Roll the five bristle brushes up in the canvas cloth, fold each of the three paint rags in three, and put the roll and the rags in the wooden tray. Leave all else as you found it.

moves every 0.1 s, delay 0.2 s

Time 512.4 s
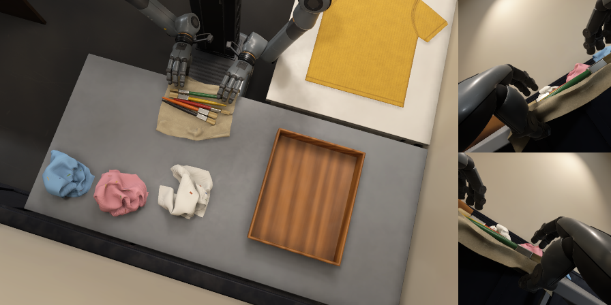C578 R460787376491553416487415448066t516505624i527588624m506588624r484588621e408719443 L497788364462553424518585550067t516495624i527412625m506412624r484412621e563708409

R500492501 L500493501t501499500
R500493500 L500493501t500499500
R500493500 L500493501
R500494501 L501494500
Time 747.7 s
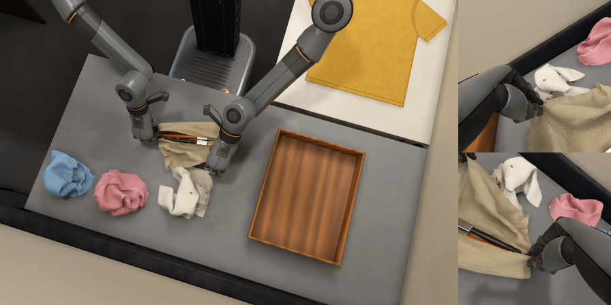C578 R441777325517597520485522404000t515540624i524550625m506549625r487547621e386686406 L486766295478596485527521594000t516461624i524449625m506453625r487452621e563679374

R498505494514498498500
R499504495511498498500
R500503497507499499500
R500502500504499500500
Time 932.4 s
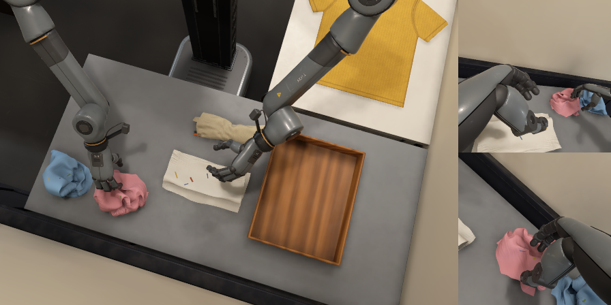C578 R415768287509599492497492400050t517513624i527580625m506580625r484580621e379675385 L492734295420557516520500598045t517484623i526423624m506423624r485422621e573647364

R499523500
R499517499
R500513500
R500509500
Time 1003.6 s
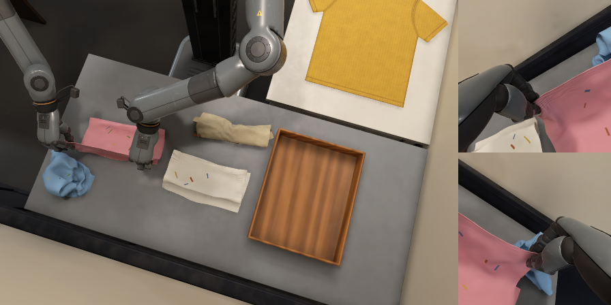C578 R378759310513597479482481403000t517539624i524552625m506548625r487547621e350664411 L433760299487598484518518597000t514458623i524451624m506449625r487452621e520671342

R503512517497500501500 L502512517496499499500e485494498
R503513516496500501500 L503513515496500499500e478486496
R503514515496500501500 L503513514496500499500e473485497
R503515515496500501500 L503513514496499500500e471487499
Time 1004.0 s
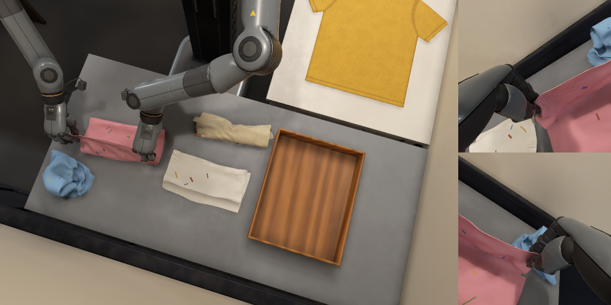C578 R379764316513596474482477404000t517539624i524552625m506548625r487547621e349671418 L434765306489597478518523595000t514458623i524451624m506449625r487452621e517671342

R503514515496500501500 L503513515496499500500e470492502
R503514516496500500500 L503514515496500500500e473496504
R503513516496500500500 L503513515496500499500e474499506
R503514516496500501500 L504513515496499499500e477502507
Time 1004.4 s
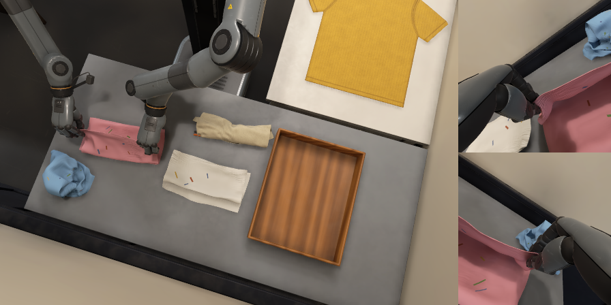C578 R380770323511594468482471406000t517539624i524552625m506547625r487547621e349678425 L435772312489595472518529594000t514458623i524451624m506449625r487452621e505666342

R504513515496499501500 L503512515496499500500e479505508
R504514515497499501500 L503513515496500500500e482508509
R503514514497500500500 L503513514497500499500e485510509
R503514514 L503515514498499499500e488510509
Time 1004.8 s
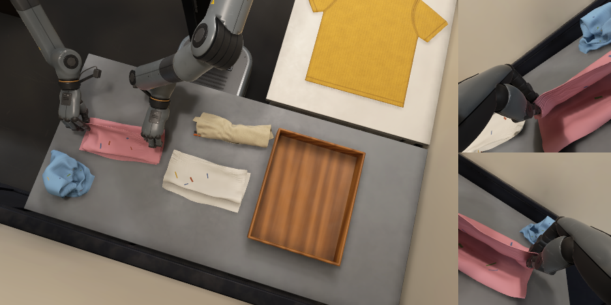C578 R382775329511592463483465408000t517539624i524552625m506547625r487547621e351684431 L436777318489594467517534592000t514458623i524452624m506449625r487452621e495667345

R503514512 L502515512e490511509
R502511509 L501511509e493509507
R501508506 L501508506e496506504
R501504503500500501500 L501504504
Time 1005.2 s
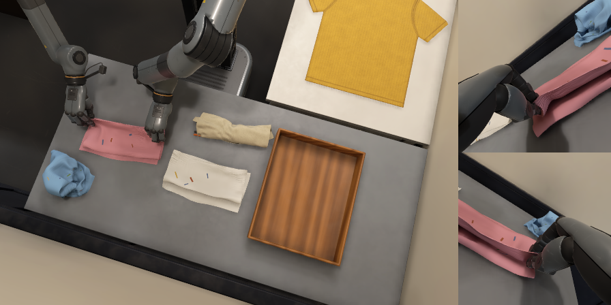C578 R383782335511591460482463409000t517539624i524551625m506547625r487547621e352688434 L437783324490593464517537591000t514458623i524452624m506449625r487452621e489671349

L501501501
hold
hold
Rt504528487m500493496r500501500 L501500501i499515493m500508496
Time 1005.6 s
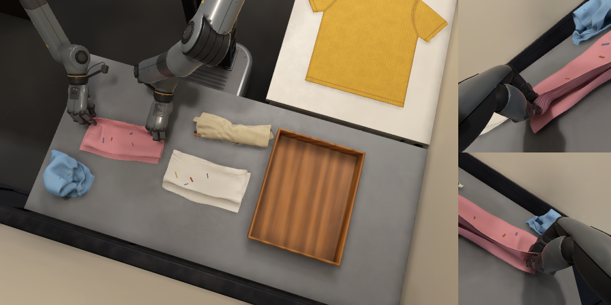C578 R383783336510591461483463409000t517539624i524551625m506547625r487547621e353689435 L438785326490593464517537591000t514458623i524452624m506449625r487452621e488673350

R500500501t502518492i499490496m500500498r499506501 Lt505485494i499507497m500502498r500495500
R500500502t501499498i501508501m500513501r499511500 L500500502t504504499i501491501m500488501r499489500
R500500503501500500500t500486500i502516500m500520501r498520500 L500500502501501500500t503518501i502480501m500484501r498480500
Rt500483500i502518500m500517500 L501500503t503520501i502480500m500486499r499485500
R501499502t500485501i501514499m500512500r499512500 L501500502501500500500t501517501i502484499m500489499r499491500
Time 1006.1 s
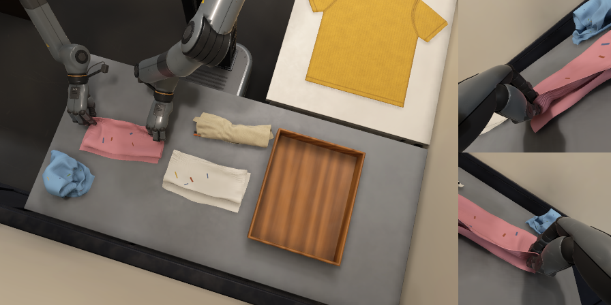C578 R383783337510591461483463409000t517539623i524555626m506555625r487555621e353689435 L438785326490593464517537591000t515459622i524447625m506443625r487445621e488673350

R501499503501500499500t500494500i501506499 L501500503i501494499m500494499r500495500
R501500503i500501499m500502500e498496499 L501501503i500499500m500497500
R501500502501500500500 L501501503501500500500t500506500
R500500502 L500501503
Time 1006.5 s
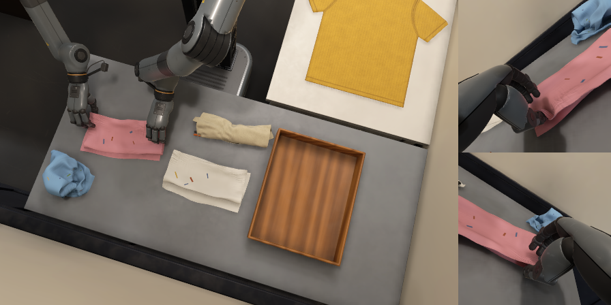C578 R383783338511592462482464408030t517524624i526571625m506570625r485570621e352688436 L438785327490593465518536592029t517475623i526429624m506430624r485431621e488672349

R500500503501500500500 L500501503501500500500t499506501
R501500503 L501501504
R501500502
R500500502 L501502502
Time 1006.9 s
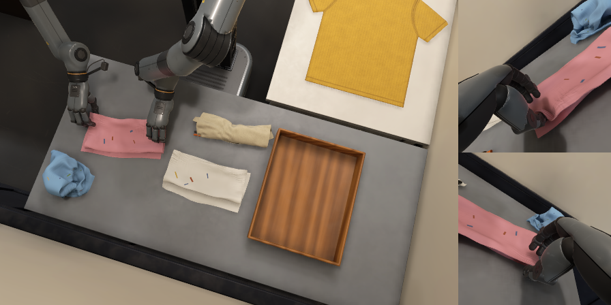C578 R384783339511592463483465408030t517523624i526570624m506570625r485570621e352687435 L438784328490594467518535592031t517477623i526430625m506430624r485430621e488672349

hold
L500502501
hold
hold
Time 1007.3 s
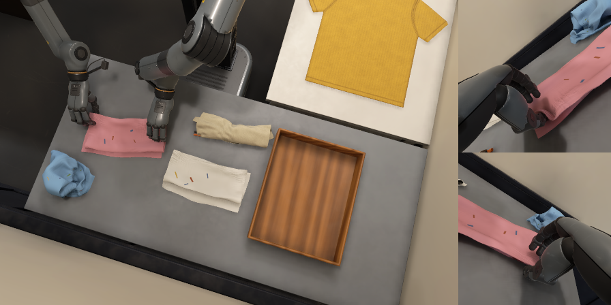C578 R384783340511592463482465408030t517523624i526570624m506570625r485570621e352687436 L438784329490594467518535592030t517476623i526430625m506430624r485430621e488672349

Lt500504501
hold
R500499500501500500500 L501501502501500500500
R501496502 L501498503
R501493505502500500500 L501494505502500499500t499505501
R502489508503500499500 L501490508503500499500
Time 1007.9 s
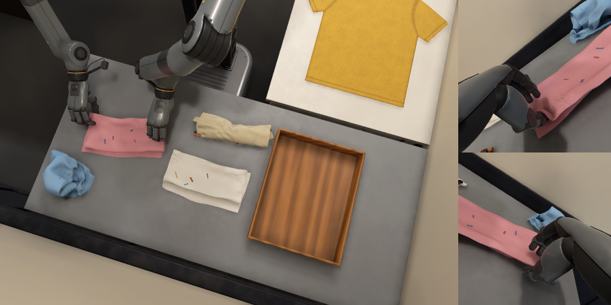C578 R384783340511593464482466408030t517523624i526570624m506570625r485570621e351687436 L438784329490594467518534592031t517477624i526430625m506430624r485430621e489671349

R502485509504500499500 L501485510504500500500t500499500
R503482509504500499500 L502482510504500500500t500496499
R502478507504500499500 L502478507505500500500
R501472504505500499500e489473500 L501472504505500500500
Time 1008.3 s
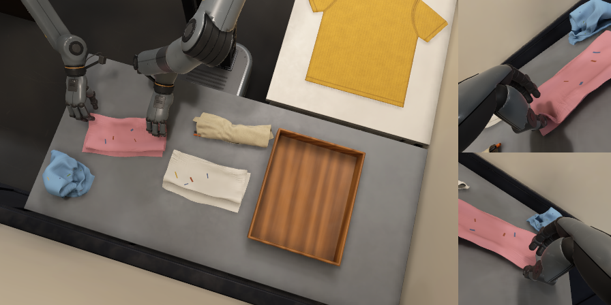C578 R384778343512594469482471406030t517523624i526570624m506570625r485570621e349683438 L439779333491596472518529594034t516480624i526430625m506430624r485430621e489667347

R501467502505500499500e489469498 L500467502505500500500
R501466502505500499500e490467498 L500466502506500500500
R500469501504500499500 L501470502505501500500
R500476500503500499500 L500477501504501501500
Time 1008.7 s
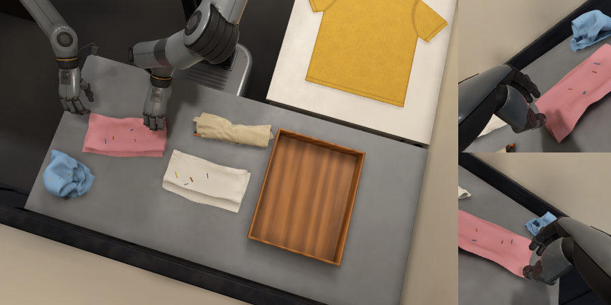C578 R385765346513596476482478404030t517523624i526570624m506570625r485570621e344671439 L439767335491597479518522596031t516477623i526430625m506430624r485430621e492655343

R501486500 L500486500
R501494500501500500500 L500494500501500500500
hold
hold
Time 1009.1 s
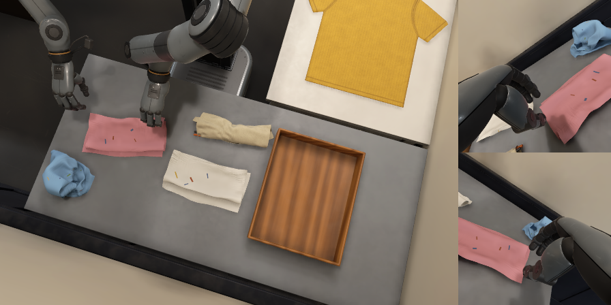C578 R385756346514597479482482403030t517523624i526570624m506570625r485570621e342662439 L440758336490598484519518597031t516477623i526430625m506430624r485430621e496645341

hold
R497499494t500495500i500505500m500505500r500505500 L503495497t500506500i501495500m500495500r499494500
R492497487501500501500t500490500i501510500m500510500r499510500 L506488493t500508500i501492500m500492500r499492500
R487495478502499501500 L511481488
